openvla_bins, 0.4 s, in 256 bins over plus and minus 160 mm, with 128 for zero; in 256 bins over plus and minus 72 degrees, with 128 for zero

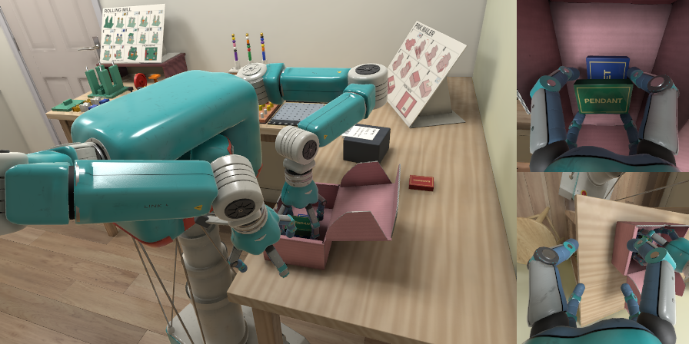R 14 141 674, 22 56 80, 81 -56 16, 89, tips 0 -52 123, 51 0 123, 0 51 123, -51 0 123. L 102 124 882, 10 85 52, 89 -32 33, 88, tips 0 51 123, 50 0 123, 0 -50 123, -49 0 123. Base. Camera 609, -11 -84 -52

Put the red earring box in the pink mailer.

128 128 128 128 128 128 181 128 128 128 128 128 128 128 128 128 128 128 128 128 121 124 128 128 128 180 128 128 128 128 128 128 128 128 128 128 128 128 128 128 128
